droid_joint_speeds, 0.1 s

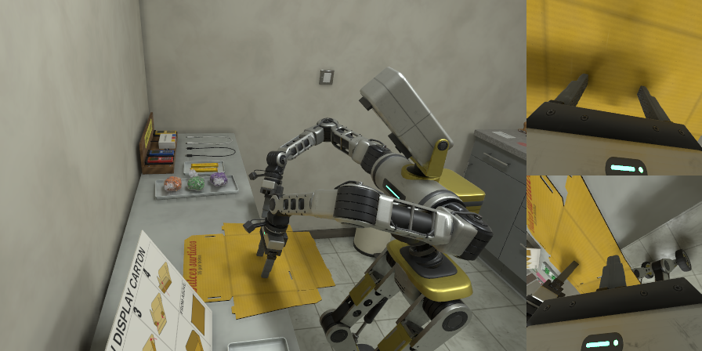R joints 106 78 -117 114 -74 49 -124, 423 -265 39, 26 47 -84, -40 -74 -54, 0. L joints 110 1 -123 86 -79 57 -102, 473 -32 17, 22 -1 -98, -3 -100 0, 89. Torso joints 360. Base. Camera 667 815 733, -19 -88 -44, -98 18 5

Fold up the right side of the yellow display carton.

[-0.19, 1.06, 0.05, 0.28, 0.66, 0.07, -1.17, 1.00, -0.01, 0.00, 0.00, -0.01, 0.00, 0.00, -0.01, 0.19, 0.001, 0.000, 0.000, 0.00]
